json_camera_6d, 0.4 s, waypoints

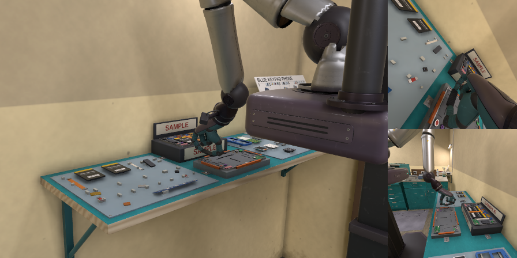R 45 80 1093, 13 91 39, -72 -18 67, 25, tips 16 20 107, 16 74 107, 7 45 64, -10 42 57, -22 41 52. Base. Camera 355, 3 -98 -21
{"arm": {"position": [0.045, 0.080, 1.093], "rotation": [-0.684, 0.361, -0.633, -0.718, -0.184, 0.671], "gripper": 0.025, "thumb": [0.016, 0.020, 0.107], "index": [0.016, 0.074, 0.107], "middle": [0.007, 0.045, 0.064], "ring": [-0.010, 0.042, 0.057], "little": [-0.022, 0.041, 0.052]}, "base": [0.000, 0.000, 0.000]}

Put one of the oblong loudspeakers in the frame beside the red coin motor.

{"arm": {"position": [0.062, 0.104, 1.093], "rotation": [-0.676, 0.366, -0.639, -0.724, -0.170, 0.668], "gripper": 0.010, "thumb": [0.016, 0.022, 0.106], "index": [0.017, 0.070, 0.107], "middle": [0.007, 0.045, 0.064], "ring": [-0.011, 0.043, 0.057], "little": [-0.021, 0.041, 0.052]}, "base": [0.000, 0.000, 0.000]}
